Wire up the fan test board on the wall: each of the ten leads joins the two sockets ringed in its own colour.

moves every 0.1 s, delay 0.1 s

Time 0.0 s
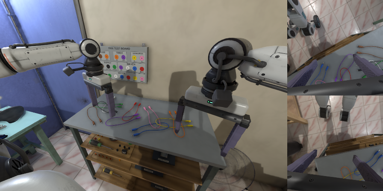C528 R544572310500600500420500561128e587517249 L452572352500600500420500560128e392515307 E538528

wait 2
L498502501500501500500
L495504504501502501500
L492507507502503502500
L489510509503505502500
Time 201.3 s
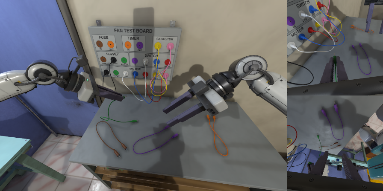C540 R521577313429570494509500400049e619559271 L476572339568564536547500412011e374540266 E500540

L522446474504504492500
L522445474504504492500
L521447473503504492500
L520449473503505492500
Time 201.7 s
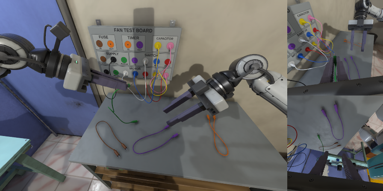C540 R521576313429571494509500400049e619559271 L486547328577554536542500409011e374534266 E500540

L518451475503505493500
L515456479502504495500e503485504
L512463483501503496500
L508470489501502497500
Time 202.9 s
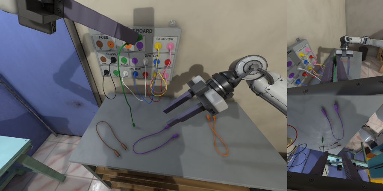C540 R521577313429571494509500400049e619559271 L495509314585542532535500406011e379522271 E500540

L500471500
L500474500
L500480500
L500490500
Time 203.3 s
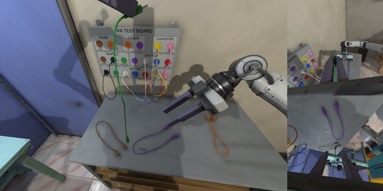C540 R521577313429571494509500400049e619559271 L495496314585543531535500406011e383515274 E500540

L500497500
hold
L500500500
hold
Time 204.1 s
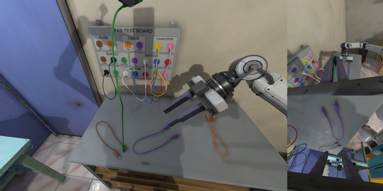C540 R521577313429571494509500400049e619559271 L495495314585542532535500406011e384515274 E500540

hold
hold
hold
hold
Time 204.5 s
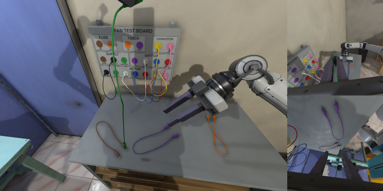C540 R521577313429571494509500400049e619559271 L495495314585542532535500406011e384515274 E500540

hold
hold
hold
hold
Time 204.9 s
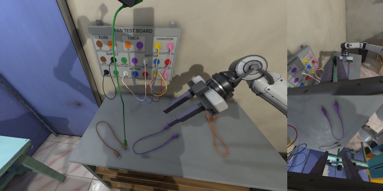C540 R521577313429571494509500400049e619559271 L495495314585542532535500406011e384515274 E500540

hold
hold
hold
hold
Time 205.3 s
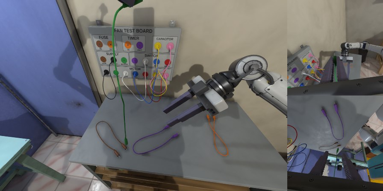C540 R521577313429571494509500400049e619559271 L495495314585542532535500406011e384515274 E500540

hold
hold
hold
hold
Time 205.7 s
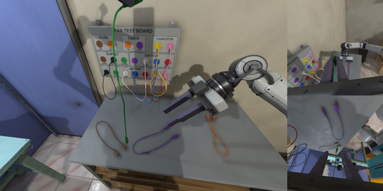C540 R521577313429571494509500400049e619559271 L495495314585542532535500406011e384515274 E500540

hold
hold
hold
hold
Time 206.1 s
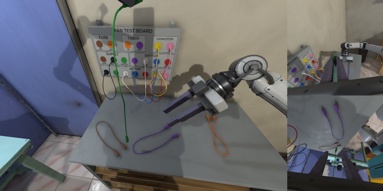C540 R521577313429571494509500400049e619559271 L495495314585542532535500406011e384515274 E500540

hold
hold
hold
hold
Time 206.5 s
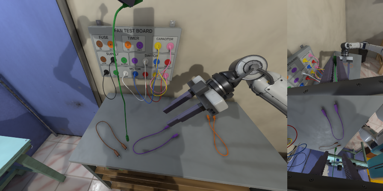C540 R521577313429571494509500400049e619559271 L495495314585542532535500406011e384515274 E500540

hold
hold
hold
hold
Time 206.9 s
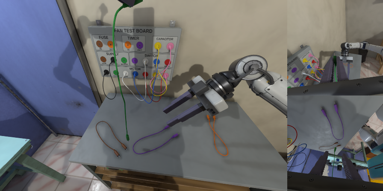C540 R521577313429571494509500400049e619559271 L495495314585542532535500406011e384515274 E500540

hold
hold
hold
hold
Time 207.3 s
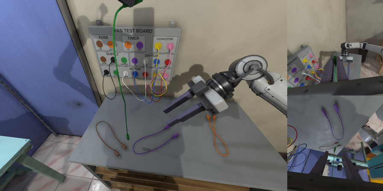C540 R521577313429571494509500400049e619559271 L495495314585542532535500406011e384515274 E500540

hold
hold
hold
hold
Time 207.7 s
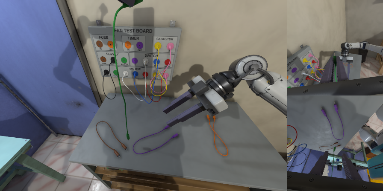C540 R521577313429571494509500400049e619559271 L495495314585542532535500406011e384515274 E500540

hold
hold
R494497498499500500500
R487493496498500499500
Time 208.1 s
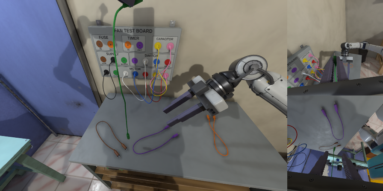C540 R520577313429571494509500400049e619559272 L495495314585542532535500406011e384515274 E500540

R477491493498500498500
R468494490497500498500
R460508488496500498500
R457523487495500498500
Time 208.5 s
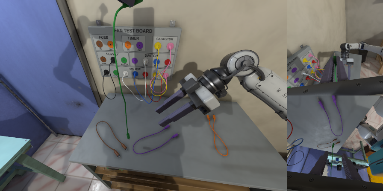C540 R509574310431572490509495401049e610559280 L495495314585542532535500406011e384515274 E500540

R462536489495500499500
R470543493496500499500
R478541501498500499500
R485533509499500499500
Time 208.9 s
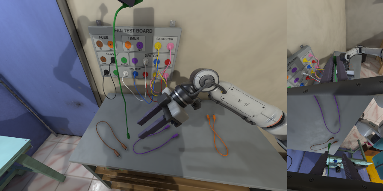C540 R493590305433573485509488401049e601567284 L495495314585542532535500406011e384515274 E500540

R493521513
R498510513
R500504508
R500501503
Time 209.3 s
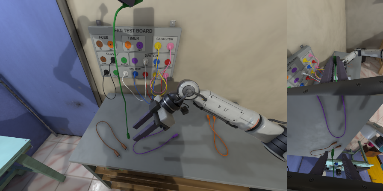C540 R490598311434573484509487401049e598569285 L495495314585542532535500406011e384515274 E500540

hold
hold
R496502500
R491505500
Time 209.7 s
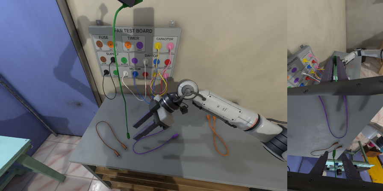C540 R490599311434573485509488401049e598569285 L495495314585542532535500406011e384515274 E500540

R486508500
R485510499
R487510498
R491509499
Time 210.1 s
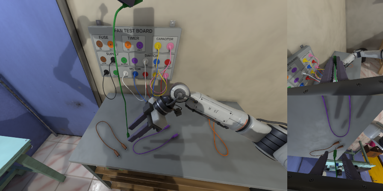C540 R484603311434573485509488401049e593571287 L495495314585542532535500406011e384515274 E500540

R495505499
hold
hold
R501500501500500499460
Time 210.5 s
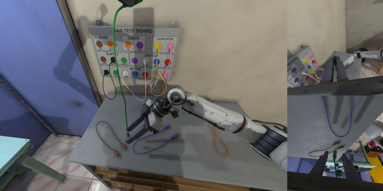C540 R482604310434573485509488401049e592572287 L495495314585542532535500406011e384515274 E500540

R501500501500500499460
R500500500500500500460
hold
R500500500500500500466
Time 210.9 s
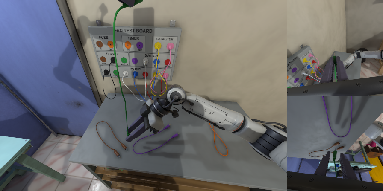C540 R482604310434574485509488401013e592571287 L495495314585542532535500406011e384515274 E500540

hold
hold
hold
hold
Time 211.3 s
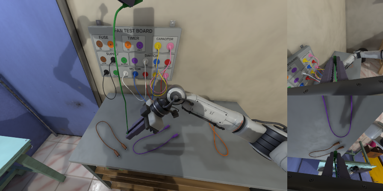C540 R482604310434574485509488401011e592571287 L495495314585542532535500406011e384515274 E500540

hold
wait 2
R499497500503500500500 L496505504498499499500
R499493501506499499500 L492511509496497498500
R498490502510498498500 L487518515494494496500
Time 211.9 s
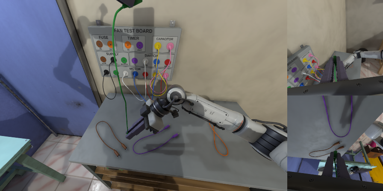C540 R482604310434574486509489401011e592571287 L494496315585542532536499407011e383516274 E500540

R497486502513497498500 L482524520492491495500e484516486
R496481503517496497500 L477531526489489493500e482519482
R496477506521495496500 L474535530487488492500e482521481
R495474510523495496500 L473538532487487491500
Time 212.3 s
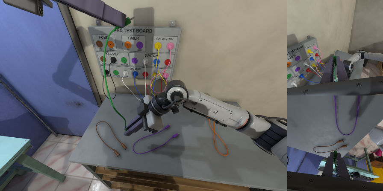C540 R481596312438578501514513402011e591564291 L485508325584539538548481414011e375525266 E500540

R495472513523494496500 L472539532487486492500
R495471516524494496500 L472539532486486492500
R495470520524495496500 L472538532486486491500
R495470523523495496500 L472539532486486491500
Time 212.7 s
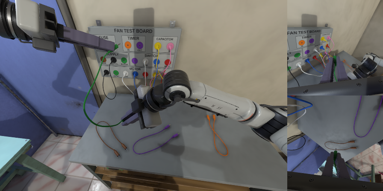C540 R479584318442577525524546415011e588556295 L473525339580537547560457432011e370533259 E500540

R495470525523496496500 L471539532487487492500
R495469527523496496500 L471539532487487492500
R495469528522496496500 L471539532486486491500
R495469530521496496500 L471540532486486491500
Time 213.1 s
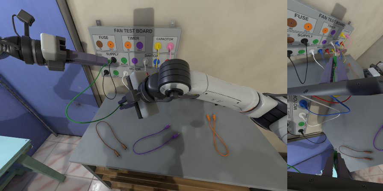C540 R476570330444568547533570437011e585548298 L460543353575537555564437456011e369538257 E500540

R496469532521497497500 L472539532487486492500
R496468533521497497500e499485502 L475539533487487492500
R497469533521497496500 L479538534488487492500
R497471532520498496500 L492535534491490495500
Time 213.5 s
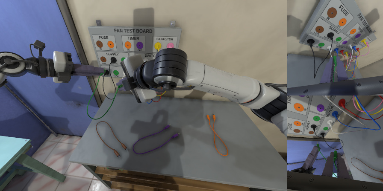C540 R474556344445553564540584464011e583542299 L448560368568539561560422483011e371543260 E500540

R497473531518499497500 L507527533495494497500e515507525
R499477527515499498500 L514519527498497499500e516505525
R499481522513499498500 L515511521e514503520
R499486515509499498500 L513507516
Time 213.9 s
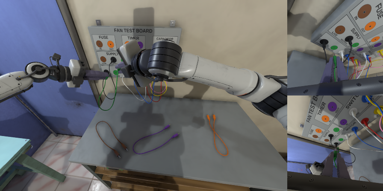C540 R473546355445540574545588485011e582539300 L450571380565541564557418494011e376545268 E500540

R499491510506500499500 L511505512500500500500
R499495505503500500500 L506504506
hold
R500500500 L500500500
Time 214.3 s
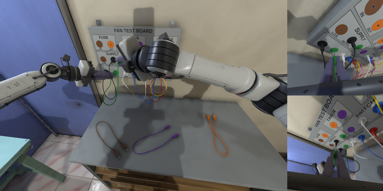C540 R473541360445533577546588495011e582539300 L455573385565541564557418494011e380546274 E500540

R500500500500500500500
hold
hold
L501499504
L502500507500499499500
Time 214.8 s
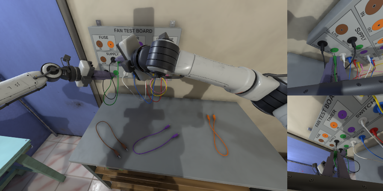C540 R473541360445533577546588495011e582539300 L455573386565541564557418494011e380547274 E500540

L502500508
L502500508
L501500509
L501500509
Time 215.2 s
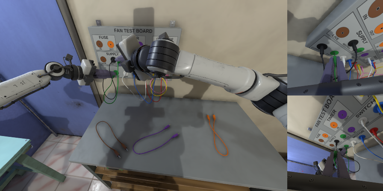C540 R473541360445533577546588495011e582539300 L456573390565541564557418494011e383547277 E500540

L501500510501499500500
L501500511
L501499511
L501500512501498500500
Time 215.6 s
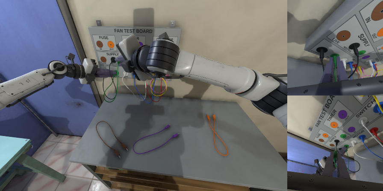C540 R473541360445533577546588495011e582539300 L456574393565541564557418494011e385548279 E500540

hold
R501502502 L500500509
L499500504501498500500
L499500498501499500500
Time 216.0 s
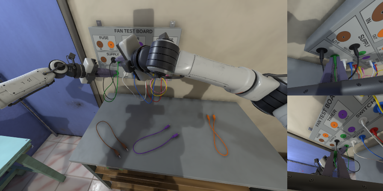C540 R473541360445533577546588495011e582539300 L456573393565541564557418495011e385548280 E500540

L499500497
hold
hold
hold
L500500498499501500515
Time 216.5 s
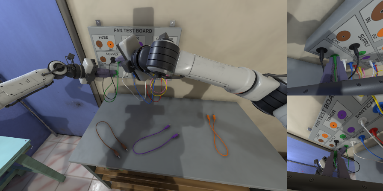C540 R473541360445533577546588495011e582539300 L456573392565540565557418494011e384548278 E500540

hold
hold
hold
R501501502500500498500 L497498497
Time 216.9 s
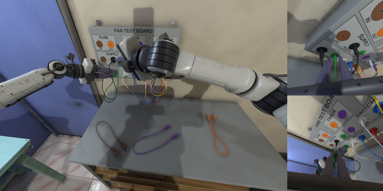C540 R473541360445533577546588495011e582539300 L456573392565541564557418494026e385548279 E500540

R503503506499500494500 L492495492
R505505511499500489500 L486491485
R506509518498500484500e490478502 L481488477
R504513526498500484500e484479503 L476487469500500499500
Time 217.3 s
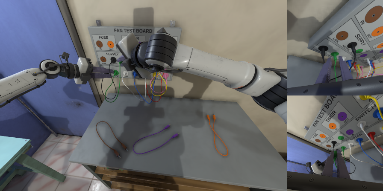C540 R475544365451543576560580493011e579533301 L450570385565541564557418495026e379546272 E500540

R498517532499500487500 L472487460
R493518531499500492500 L474495459500500497474
R491515525 L481508465500501493500
R492512520 L489517475499501492500
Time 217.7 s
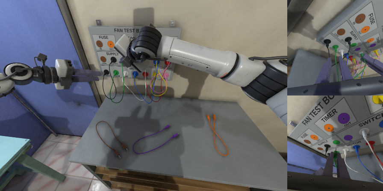C540 R472551378458550575570571492011e570531302 L440568369567537565552415494026e368545255 E500540

R493510517501500500500 L495517485499501493500
R495506511 L498512493500500496500
hold
hold
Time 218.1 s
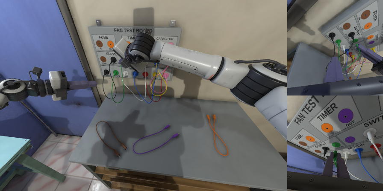C540 R470554383458550576570571492011e567533303 L438573364569533564547412495000e367547250 E500540

R500500500
L500501500
hold
hold
hold
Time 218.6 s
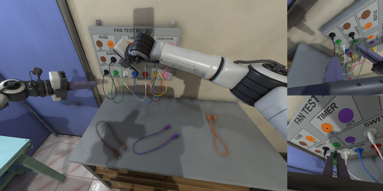C540 R470554383458550576570571493011e567533303 L438573365569533564547412495000e367547250 E500540

hold
hold
R501500504
R501499508500500499500
R501499509
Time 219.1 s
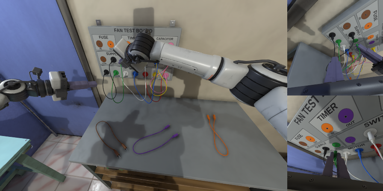C540 R471554385458550576570571492011e566533303 L438573365569533564547412495000e367547250 E500540

R501499508501500500500
R501500508
R502500509
R502500510
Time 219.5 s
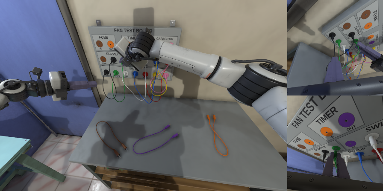C540 R471554388458550576570571493011e565533303 L438573365569533564547412495000e367547250 E500540

R502500511501501500500
R502500511 L500500500
R502500513
R502500510
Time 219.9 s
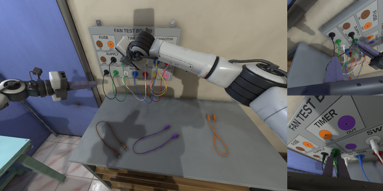C540 R471554391458550576571571493011e563533303 L438573365569533564547412495000e367547250 E500540

R502500509
R502500503
R501500498501500500500
R501499497
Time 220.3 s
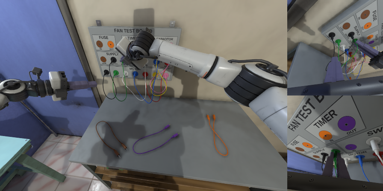C540 R471554391458550576571571493011e564533303 L438573364569533564547412495000e367547250 E500540

R500499497
hold
hold
R500499497499500500515
hold
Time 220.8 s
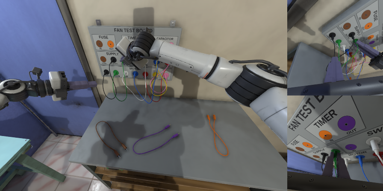C540 R471554390458550576571571493011e564533303 L438573364569533564547412495000e367547250 E500540

hold
hold
hold
R501500500
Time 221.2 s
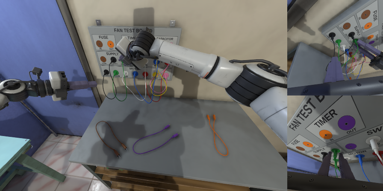C540 R471553390458550576571570493026e564533303 L438573364569533564547412495000e367547250 E500540

R502499497 L500502497499501500533
R504495491 L500503490
R508489482e516493498 L500505481499502501500
R512485474e521490497 L500509472498503502500
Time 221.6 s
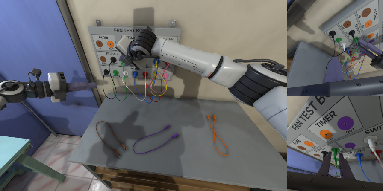C540 R473551386458550576570571493026e568532302 L438575360570534563547412495010e366546247 E500540

R515483464e526488495 L502512463498504503500
R517481455499500500500 L504516454498505504500
R521484449495502502523 L509519450498508506500
R525492447490503504500 L515520450499510507500
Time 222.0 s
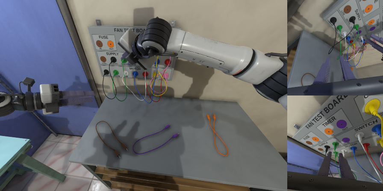C540 R481543367458551575569571490026e581527300 L440581341572540556552415494033e363541235 E500540

R530501449485504506500 L522521454502512509500
R533508452482505507500e532498487 L529522459504513511500
R535512455479506508500 L535521466505514512500
R536514458478507508500 L540519474506514513500
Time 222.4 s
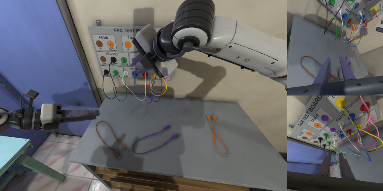C540 R495545346457564564560573468026e595527294 L452591323575550545563425478033e362540231 E500540

R538516460477507508500 L544518481508514513500
R538516462477507509500 L545517488509513514500
R539517465477507510500 L546516493510512514500e512519542
R540519467476507510500 L547514499511512513500e518521548
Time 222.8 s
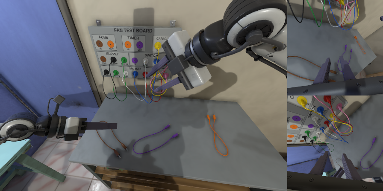C540 R512552329453575546545565439049e611533284 L473598316571559537570443456033e366548246 E500540

R541520471476506509500 L547512503511511513500
R541521474476506509500 L547512505511510513500
R542521478475507510500 L547510508512510512500
R543521482476507510500 L548510510512510512500
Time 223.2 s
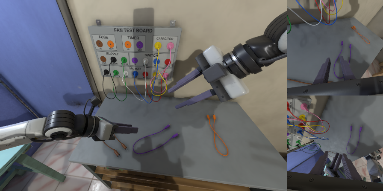C540 R528560319446580526531547418049e623538272 L491603318566566536570463439033e375556263 E500540

R542522487477507510500 L547509512512509511500e546514544
R542523491477507509500 L547508513512509510500e548509539
R539522494478506508500 L542507513511508509500e545506532
R533519497482506507500 L536506511509507507500
